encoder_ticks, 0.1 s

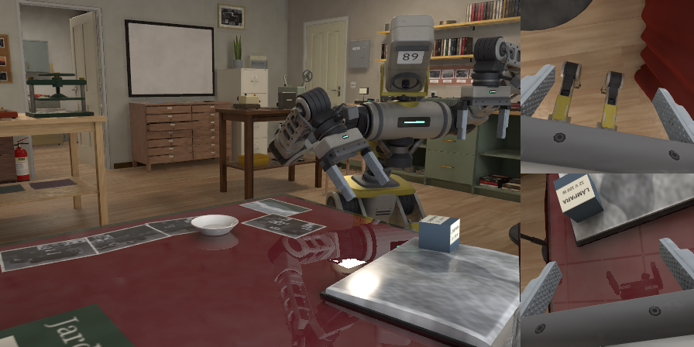R joints 66 56 -31 68 84 -87 -23, 579 -417 121, 51 37 -78, 46 -88 -12, 110. L joints 123 7 -97 74 122 -97 67, 430 -15 202, 0 0 -100, 0 -100 0, 110. Torso joints 225. Camera 1406 -872 323, -95 26 -19, 27 96 0
2803,2687,1690,2819,3000,1063,1788,110,3444,2130,945,2891,3435,950,2809,110,225

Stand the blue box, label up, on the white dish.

2849,2613,1656,2772,2950,1075,1751,110,3444,2130,945,2891,3435,950,2809,110,225
